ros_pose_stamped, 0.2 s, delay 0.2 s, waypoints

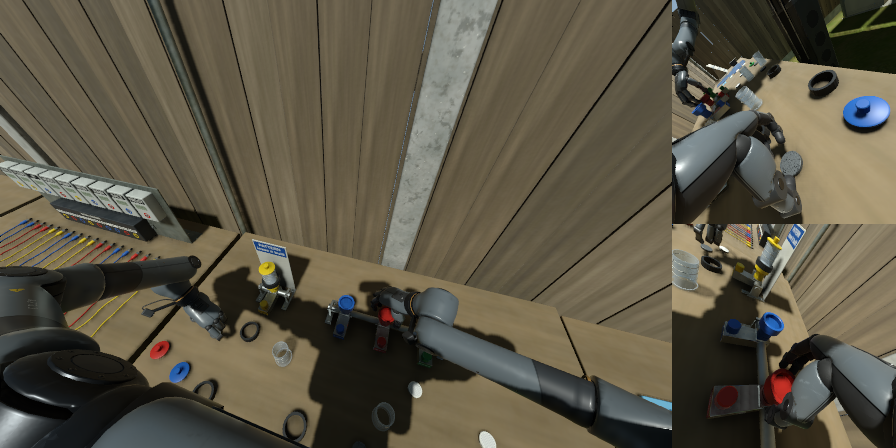R 474 -35 99, 1 -1 -100, 56 83 0, 58, tips 17 9 124, 27 84 125, 6 84 124, -16 84 121. L 302 491 21, -1 -2 -100, 18 98 -2, 30, tips 18 -14 108, 27 -78 109, 6 -44 75, -13 -40 67. Base. Camera 129 23 776, 70 21 -68, 29 -96 0
right_pose: {position: {x: 0.4741, y: -0.0352, z: 0.0990}, orientation: {x: 0.294, y: 0.956, z: -0.003, w: 0.005}}
right_gripper: {position: 0.0581}
right_thumb: {thumb_x: 0.0167, thumb_y: 0.0093, thumb_z: 0.1237}
right_index: {index_x: 0.0269, index_y: 0.0840, index_z: 0.1248}
right_middle: {middle_x: 0.0056, middle_y: 0.0838, middle_z: 0.1245}
right_ring: {ring_x: -0.0159, ring_y: 0.0838, ring_z: 0.1211}
left_pose: {position: {x: 0.3016, y: 0.4915, z: 0.0207}, orientation: {x: -0.092, y: -0.996, z: 0.008, w: 0.002}}
left_gripper: {position: 0.0299}
left_thumb: {thumb_x: 0.0175, thumb_y: -0.0145, thumb_z: 0.1082}
left_index: {index_x: 0.0268, index_y: -0.0780, index_z: 0.1089}
left_middle: {middle_x: 0.0056, middle_y: -0.0437, middle_z: 0.0747}
left_ring: {ring_x: -0.0131, ring_y: -0.0402, ring_z: 0.0667}
base: {forward: 0.0000, left: 0.0000, turn_left: 0.000}

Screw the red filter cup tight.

right_pose: {position: {x: 0.4752, y: -0.0390, z: 0.0990}, orientation: {x: -0.089, y: 0.996, z: -0.003, w: 0.006}}
right_gripper: {position: 0.0584}
right_thumb: {thumb_x: 0.0166, thumb_y: 0.0096, thumb_z: 0.1237}
right_index: {index_x: 0.0274, index_y: 0.0843, index_z: 0.1248}
right_middle: {middle_x: 0.0056, middle_y: 0.0848, middle_z: 0.1245}
right_ring: {ring_x: -0.0161, ring_y: 0.0847, ring_z: 0.1211}
left_pose: {position: {x: 0.3023, y: 0.4926, z: 0.0203}, orientation: {x: -0.092, y: -0.996, z: 0.008, w: 0.002}}
left_gripper: {position: 0.0296}
left_thumb: {thumb_x: 0.0176, thumb_y: -0.0142, thumb_z: 0.1082}
left_index: {index_x: 0.0265, index_y: -0.0775, index_z: 0.1091}
left_middle: {middle_x: 0.0056, middle_y: -0.0438, middle_z: 0.0748}
left_ring: {ring_x: -0.0131, ring_y: -0.0402, ring_z: 0.0668}
base: {forward: 0.0000, left: 0.0000, turn_left: -0.001}
